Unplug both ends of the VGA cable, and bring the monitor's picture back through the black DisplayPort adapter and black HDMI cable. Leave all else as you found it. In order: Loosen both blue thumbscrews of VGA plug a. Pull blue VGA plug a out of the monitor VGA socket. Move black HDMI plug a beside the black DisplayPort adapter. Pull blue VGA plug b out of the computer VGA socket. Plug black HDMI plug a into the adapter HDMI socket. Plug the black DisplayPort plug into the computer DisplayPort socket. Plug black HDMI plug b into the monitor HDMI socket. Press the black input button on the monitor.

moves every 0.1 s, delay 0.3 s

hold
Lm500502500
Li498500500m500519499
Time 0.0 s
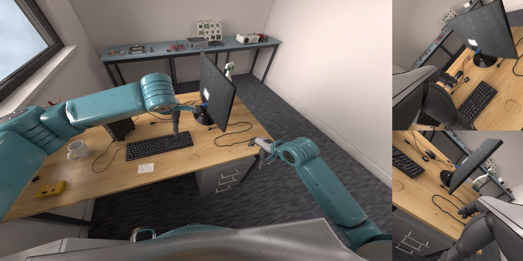C549 R566631329500600500489500599096t515488623i521606624m504606625e602602243 L479591342500600500511500401096t515512623i521394624m504394625e412555296

Li496500500m500544485
Li495500500m501555462
Lm502540457
Li498500500m502517470
hold
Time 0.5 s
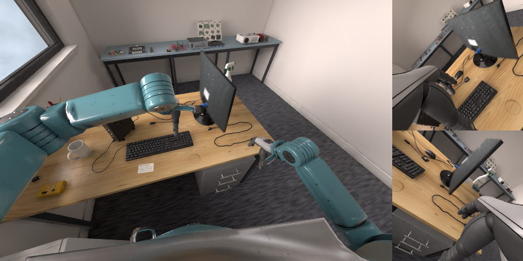C549 R566631329500600500489500599096t515488623i521606624m504606625e602602243 L479591341500600500511500401080t515512623i517394624m504440609e412555296

Lm500501494
Lm500500495
Rm500498500
Ri498500500m500481499
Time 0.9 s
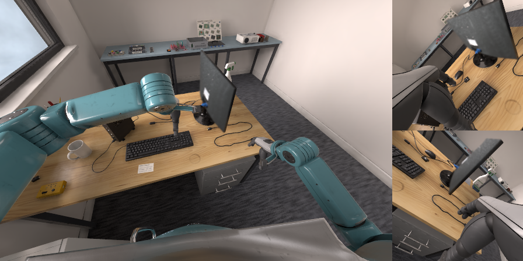C549 R566631329500600500489500599096t515488623i521606624m504606625e602602243 L479591341500600500511500401072t515512623i516395624m506457578e412555296

Ri496500500m500456485
Ri495500500m501445462
Rm502460457
Ri498500500m502483470
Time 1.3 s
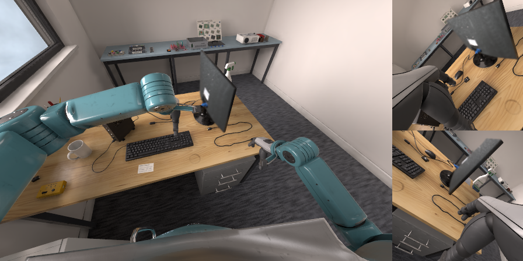C549 R566631329500600500489500599091t515488623i519605624m504583622e602602243 L479591341500600500511500401072t515512623i516394624m506456575e412555296

hold
Rm500499493
Ri500499500m500500495
R499493502500499500500t500506501i500494501 L497495503500501496500t500494502i500505502
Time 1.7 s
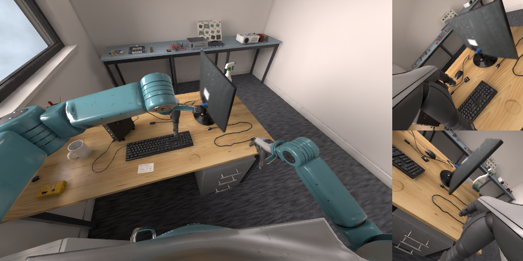C549 R566631329500600500489500599072t515488623i516605624m506544579e602602243 L479591341500600500511500401072t515512623i516394624m506456575e412555296

R498483505499497501500t500511501i500489501 L493488507500502489500t500489502i500511502
R496468510499495501500t500512501 L487479513500503480500t500489501i500511501
R495456514499493501500t500506500i500493500 L483471518500504472500t500489500i500512500
R494447517498492502500t500505500 L479465522501505467500t500491499i500510499
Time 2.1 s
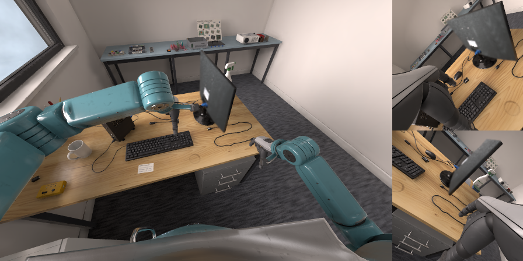C549 R566628330500600499487500599062t515494624i516598625m506544575e603601245 L478589343507600500510499400063t515507625i516400625m506456574e408555295

R494444518498491502500t500508501i500490501m500500499 L478463524501506465500t500490500i500511500
R494443518498491502500t500502500i500499500m500500499 L479464524501505465500t500489500i500512500
R494443518498491502500m500499500 L480466523501505466500t500488500i500506500
R493443518497490503500m500500501e507461547 L483472519501504472500i500505500
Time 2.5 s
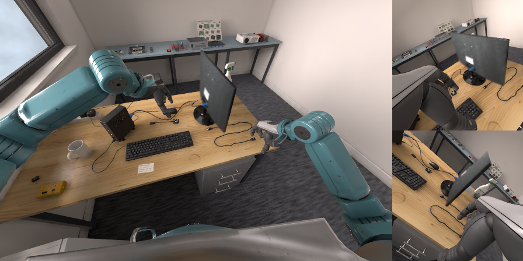C549 R563607337498600497476502597049t515503625i516590625m506544574e605595263 L472575351550587498502497400043t515494624i516415625m506456574e394558285

R492444519497489504500e515448541 L488480513501502479500t500498500i500503500
R493444520497489505500e512446537 L494488507501501487500t500498500
R493444521496488505500e502450535 Lt500497499i500505499m500500499e499500499
R491444522496488505500e494451534 Lt501488498i501513498m500500497
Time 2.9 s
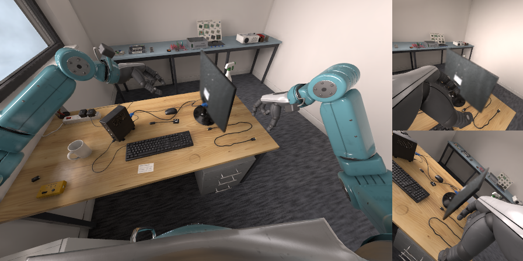C549 R560583344495600493461505592050t515503624i516591625m506543575e608579283 L466561359580560496495500400028t515483625i516423625m506456574e390563280

R489444523497488506500e489451531 L500500501t500497500i500503500m500500499
R487445524499488505500e482454529 Lt499503501i499495501m500500501
R486447526500489505500e477454527 Lt499506501
R484449527501489504500e470454526
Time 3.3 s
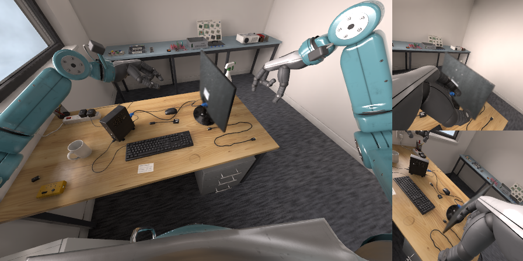C549 R556559353490598485445507583050t515503624i516591625m506544575e606558297 L465560360583556496495500400016t516476623i516432624m506456572e390563280

R482450529502489503500 Li500499500
R483456526502490503500
R486466520501491503500
R490472516500490503500
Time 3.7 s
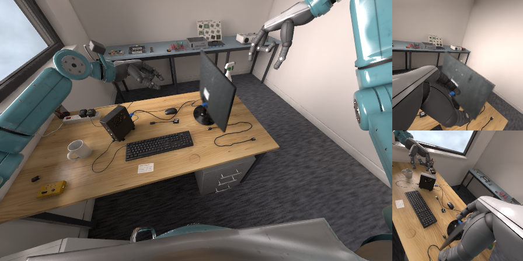C549 R549537364487598483431503573050t515503624i516591625m506544575e593538309 L465560360583556496495500400026t515481624i515425625m506456574e390563280

R492475515499490502500
R493481511499492501500
R495489505500495501500
Re481476493
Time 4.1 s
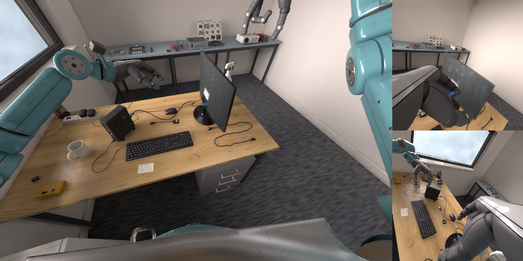C549 R544523371485597480421501561050t515503624i516591625m506544575e576518311 L465560360583556496495500400026t515481624i515425625m506456574e390563280

R502500501
hold
hold
hold
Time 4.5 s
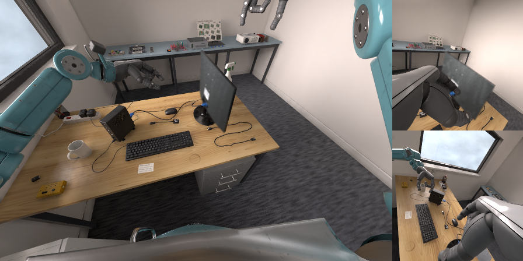C549 R543521373485597479418500558050t515503624i516591625m506544575e567506309 L465560360583556496495500400026t515481624i515425625m506456574e390563280

R500501500 L500501499
R500504500e502507502 L500504500e502506501
R500509500e505516504 L500509500e503514502
R500515501e507526506 L500515501e503521503
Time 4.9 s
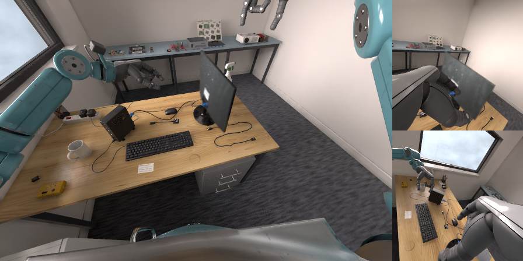C549 R543521373485597479418500558050t515503624i516591625m506544575e567507309 L465560360583556496495500400026t515481624i515425625m506456574e390563280

R500520501e508532508 L500519501e503525503
R500524500e507537509 L501523500e503529503
R500528500e507542510 L501527500499500500500e502531502
R500531500500500500500e507545510 L500531501e502532501
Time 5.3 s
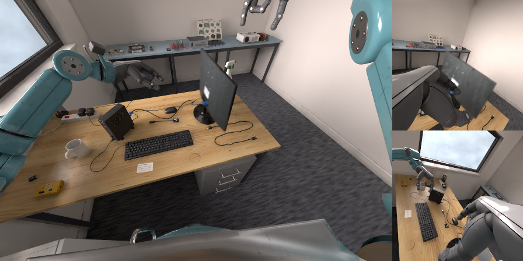C549 R543521372485597479418500558050t515503624i516591625m506544575e570511310 L465560359583556496495500400026t515481624i515425625m506456574e391565279

R500528500e505538508 L500528501e501530501
R500523500e503530506 L500523500e500527502
R500521500e501528506 L500521499e499525503
R500522500e501529507 L499522500e499526503
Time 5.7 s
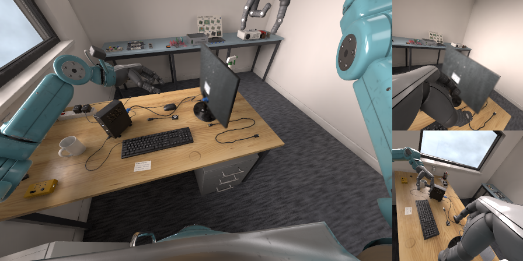C549 R543523370486597479418500558050t515503624i516591625m506544575e573519311 L466563357583556495495499400026t515481624i515425625m506456574e392569277

R500523500e501529507 L499522501e499526503
R500523500e502529507 L500523500e500526503
R500521500e502526506 L500521500e499524503
R500520500e503525506 L500520500e499524503
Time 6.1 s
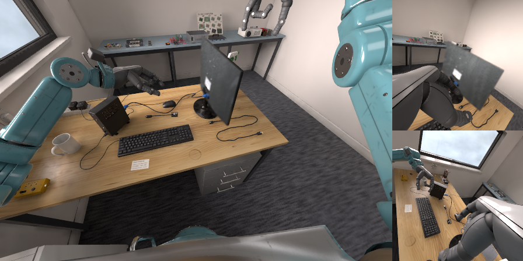C549 R544523367486597479418500558050t515503624i516591625m506544575e575522312 L466562354583556495495499400026t515481624i515425625m506456574e392570276

R500520500e505526505 L500520500e499524503
R500520500e506524505 L500520500e499524504
R500521500499500500500e506525505 L500520500e499524504
R500520499e506524505 L500520500e498524504
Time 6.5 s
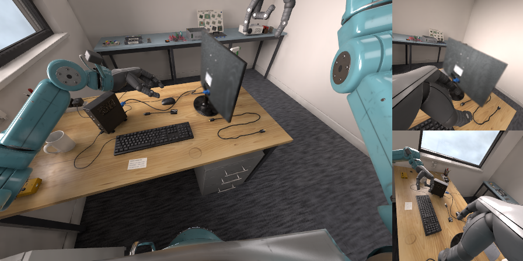C549 R544523364486597479418500558050t515503624i516591625m506544575e576525311 L466563351583556495495499400026t515481624i515425625m506456574e392572274

R500521499e507526505 L500521500e498525504
R500522500e507527506 L501522500e499526504
R500521500e506526506 L501521500e499526504
R500518499e505524506 L500518499e499524505
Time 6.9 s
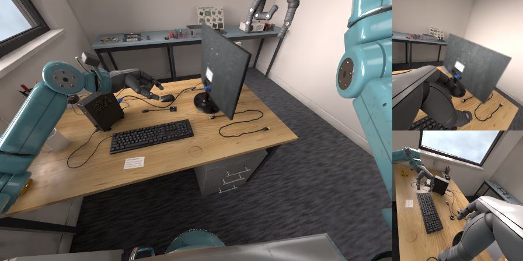C549 R544522360486597479418501558050t515503624i516591625m506544575e580527310 L467562347583556496495499400026t515481624i515425625m506456574e391573272

R500513498e504520506 L500513499e498522506
R500508499501500500500e503513504 L500509499e499516505
R500503499 L500503499501501500500e500508502
Le501502500
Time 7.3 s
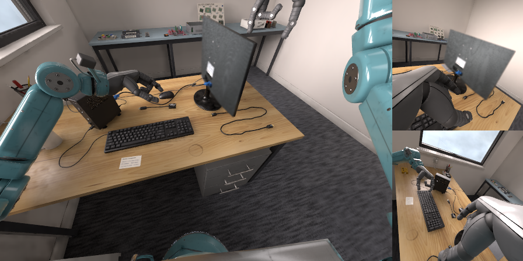C549 R545521356486597479418501558050t515503624i516591625m506544575e582527308 L467560343583556495495499400026t515481624i515425625m506456574e391574270

L500501499500500500500
hold
L500502501
hold
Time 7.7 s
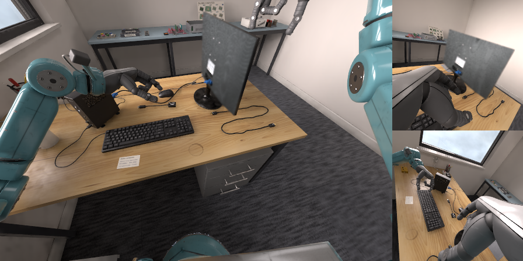C549 R545519354486597480418500558050t515503624i516591625m506544575e583527308 L467559342583556496494500400026t515481624i515425625m506456574e391574270

B503496503
B508488510
B514478518
B521468526
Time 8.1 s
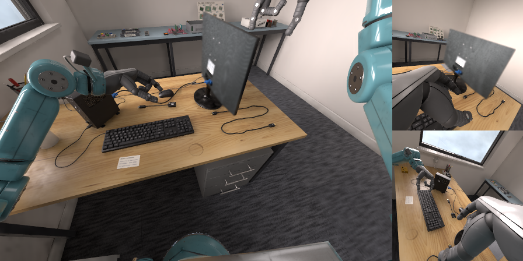C549 R545520355486597480418500558050t515503624i516591625m506544575e583527308 L467559342583556496495500400026t515481624i515425625m506456574e392574270

R502501501 B527460532
B531454537
B534451541
B536448544
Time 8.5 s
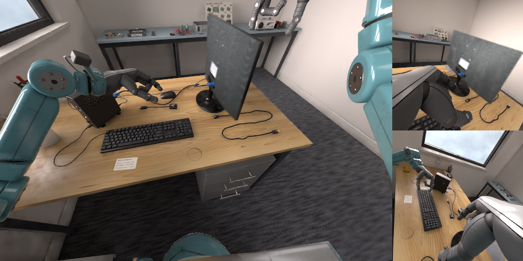C549 R545520355486597480418500558050t515503624i516591625m506544575e583527308 L467559342583556496495500400026t515481624i515425625m506456574e392574270

B536448544
B535449542
B533453539
B529458535
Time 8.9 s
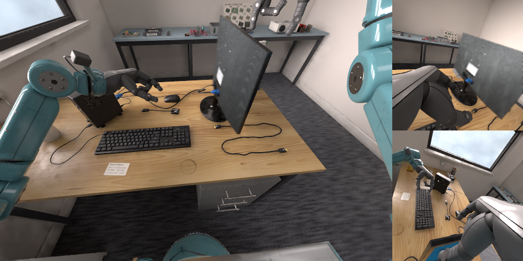C549 R545520355486597480418500558050t515503624i516591625m506544575e583527308 L467559342583556496495500400026t515481624i515425625m506456574e391574270

B524465529
B518473523
B511482515
B505492507
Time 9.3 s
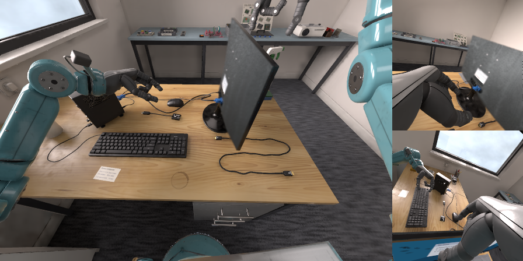C549 R545520355486597479418500558050t515503624i516591625m506544575e583527307 L467559342583556495495500400026t515481624i515425625m506456574e391574269

hold
hold
hold
hold
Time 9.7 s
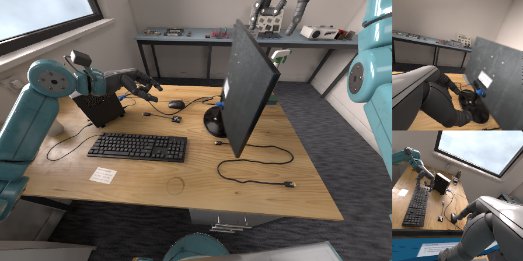C549 R545520355486597480418500558050t515503624i516591625m506544575e583527308 L467559342583556496495500400026t515481624i515425625m506456574e391574270

hold
hold
R499505507 L507505506
R499511514500499500500e501496499 L516511512
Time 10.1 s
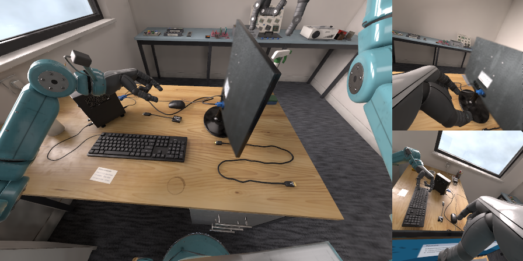C549 R545520355486597480418500558050t515503624i516591625m506544575e583527308 L467559342583556496495500400026t515481624i515425625m506456574e392574270

R498517521499498500500e499492499 L526518520
R499519525500498501500e493492501 L533522526
R498516522e489493503 L537525529
R499511515500499500500 L539526531
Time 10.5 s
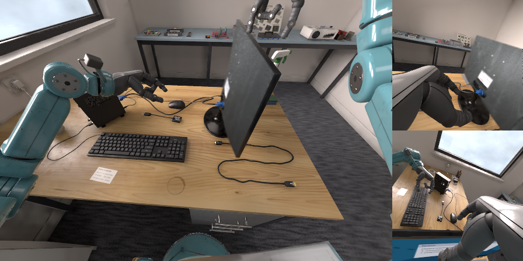C549 R545524360486597479418501557050t515503624i516591625m506544575e583525308 L474563347583556495494500400026t515481624i515425625m506456574e397576273

R499506507 L540528531
R500503503 L540528531
L540527531
L539527531
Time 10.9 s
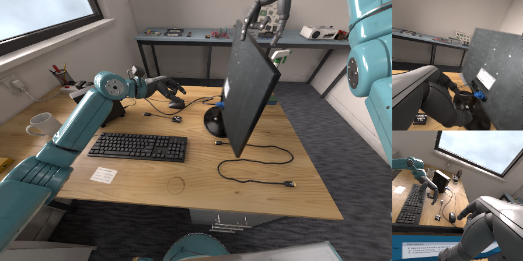C549 R544529367486597478417500555050t515503624i516591625m506544575e578523308 L490575360583556495494499400026t515481624i515425625m506456574e412579282

L537526530
L534524527
L526518521500500500500
L517512514e523486508
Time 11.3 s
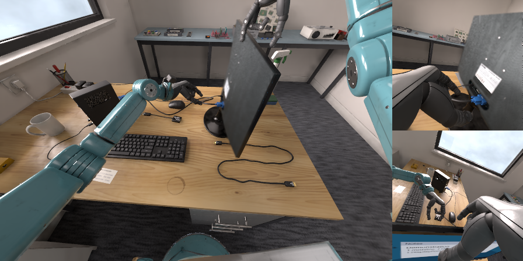C549 R544529367486597478417500555050t515503624i516591625m506544575e578523308 L506586373583556495494500400026t515481624i515425625m506456574e430577289

L508505508
L502502503501499500500
L500500501
hold
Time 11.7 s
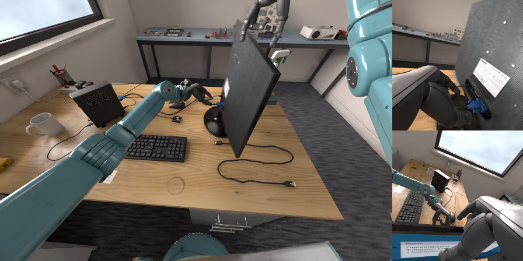C549 R544529367486597478417500555050t515503624i516591625m506544575e578523308 L514592379583556494493499400026t515481624i515425625m506456574e441571292

L501501500t500499500
R500506500 L508505499500500498500t500495499i500504499m500500499
R500512500 L515509498499500496500t500499500i500502500m500500501e508500500
R502514500500499501500 L518511498499499495500t500496500i500504500m500500499e509498500
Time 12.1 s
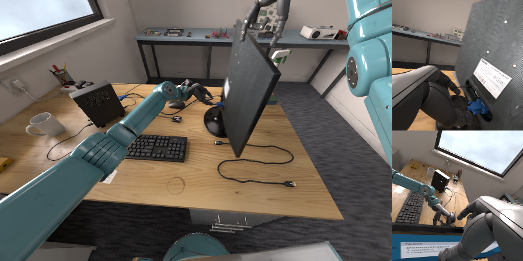C549 R544529367486597478417500555050t515503624i516591625m506544575e578523308 L515592379583556495494500400026t515481624i515425625m506456574e442571292

R501512500 L515510499500499496500t500501500i500499500m500500501e509498500
R500508499 L513508499t500501500i500499500e510498500
L511507499e509498501
L506504500
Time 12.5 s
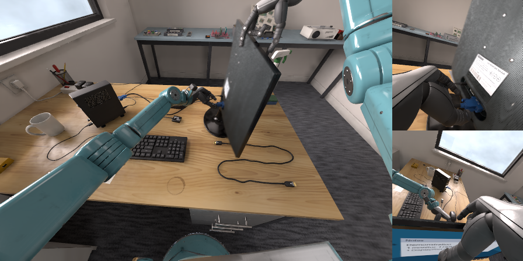C549 R544534367485597478416499554050t515503624i516591625m506544575e581528309 L521596378586551495495500400021t515478624i515428625m506456574e445571292

Rm500500499
hold
hold
R500502500
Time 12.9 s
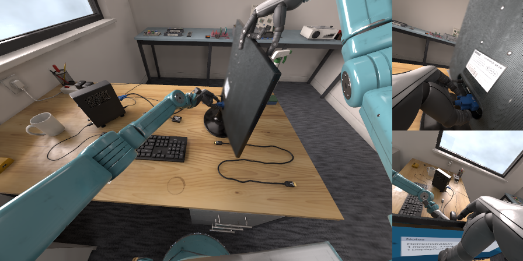C549 R544535367485597478416499554050t515503624i516591625m506544574e581529309 L524597378586550496495500400023t515480624i515427625m506457574e448570292

R500505500
R501507500
R501510500
R501513501
R501514501
R501515500m500499501
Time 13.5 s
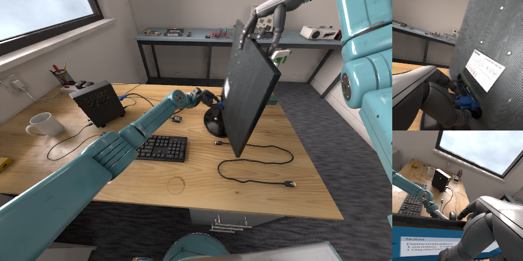C549 R544535367485597480416498554050t515503624i516591625m506544574e582530309 L524597378586550495495500400023t515480624i515427625m506456574e448570292

R501516500
hold
R501516500
Rm500499501
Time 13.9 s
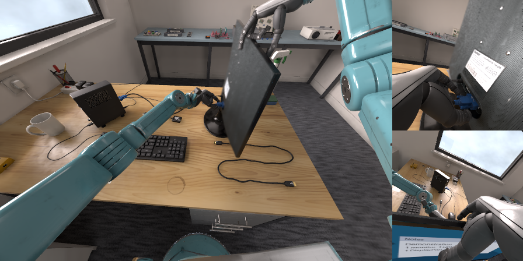C549 R544536367483597482416496554050t515503624i516591625m506544574e583531309 L524597378586550495495500400023t515480624i515427625m506456574e448570292

Lm499500501
hold
R501517500 Lt500495500i500504500m500501500
Lm501500500
Li500504500
Rm500500502 Lt500496500i500504500
Lt500501500i500504500
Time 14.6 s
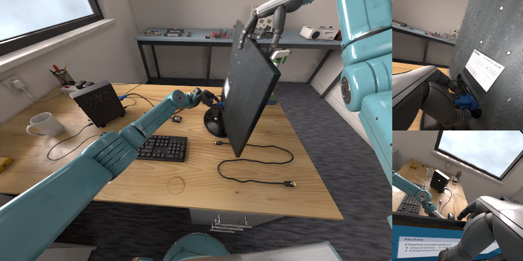C549 R544536367483597482416495555049t515503624i516591625m506543574e583532309 L524597378586550495495500400018t515476624i516429625m506457574e448570293

R501518500 Li500504500
Lt500495499i500504499
Lt501489498i501509498m500500497
Lt501485497i501513496
Lm500500497
